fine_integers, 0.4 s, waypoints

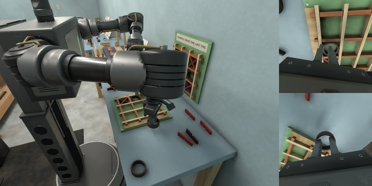R 464 -211 60, 0 0 -100, -58 -82 0, 24. L 422 62 58, 0 0 -100, -10 -100 0, 16. Base. Camera 335 -702 563, 11 83 -55, 99 -16 -3
46360,-21132,6008,29911,-9527,34,2401,42192,6186,5821,-31370,1534,8,1647,0,0,0

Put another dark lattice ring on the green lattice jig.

44705,-15038,5914,29909,-9515,10,2694,47910,15243,6038,-31374,1507,52,1647,9,-2,0
